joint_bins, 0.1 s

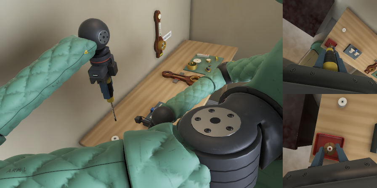R joints 54 18 -91 125 -145 86 57, 470 174 85, 27 28 -92, 73 -69 0, 37. L joints 81 65 -65 138 -80 104 119, 508 273 425, 0 0 -100, 71 -70 0, 29. Torso joints 825. Camera -56 457 848, 69 -38 -61, -55 -83 -10

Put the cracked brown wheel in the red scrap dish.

127 128 127 126 126 126 128 63 128 128 128 128 128 128 128 0 128
